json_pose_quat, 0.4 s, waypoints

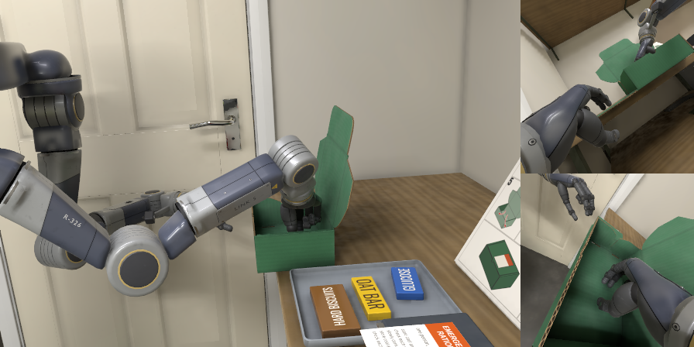R 565 67 838, 2 4 -100, 18 98 5, 28, tips 16 25 124, 24 69 125, 6 69 125, -10 40 66, -21 39 59. L 436 308 812, 78 -31 -54, -51 20 -84, 50, tips 15 -14 125, 24 -79 125, 7 -79 125, -10 -40 66, -21 -39 60. Base. Camera 472 -860 1247, 3 96 -27, 100 -5 -6
{"right": {"position": [0.565, 0.067, 0.838], "rotation": [0.008, 0.091, 0.996, 0.023], "gripper": 0.028, "thumb": [0.016, 0.025, 0.124], "index": [0.024, 0.069, 0.125], "middle": [0.006, 0.069, 0.125], "ring": [-0.010, 0.040, 0.066], "little": [-0.021, 0.039, 0.059]}, "left": {"position": [0.436, 0.308, 0.812], "rotation": [0.269, -0.494, 0.726, -0.395], "gripper": 0.050, "thumb": [0.015, -0.014, 0.125], "index": [0.024, -0.079, 0.125], "middle": [0.007, -0.079, 0.125], "ring": [-0.010, -0.040, 0.066], "little": [-0.021, -0.039, 0.060]}, "base": [0.000, 0.000, 0.000]}

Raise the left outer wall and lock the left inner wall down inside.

{"right": {"position": [0.563, 0.067, 0.818], "rotation": [0.003, 0.089, 0.996, 0.027], "gripper": 0.031, "thumb": [0.013, 0.023, 0.125], "index": [0.024, 0.068, 0.125], "middle": [0.007, 0.069, 0.125]}, "left": {"position": [0.452, 0.311, 0.769], "rotation": [0.299, -0.442, 0.702, -0.472], "thumb": [0.015, -0.015, 0.125], "little": [-0.021, -0.040, 0.060]}}
